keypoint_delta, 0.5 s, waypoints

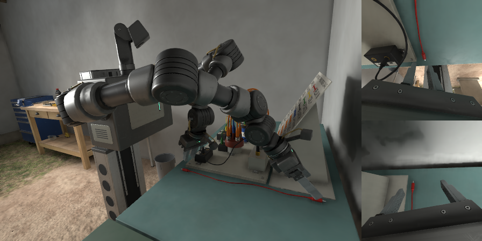R 339 349 480, 61 76 -21, -32 -1 -95, 93. L 1 356 733, -26 89 37, -82 0 -57, 28. Base. Camera 1237, -2 26 97, 100 9 0

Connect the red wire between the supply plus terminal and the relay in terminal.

R510530501505495500505496500 L493529503490490515490489516 B500500500
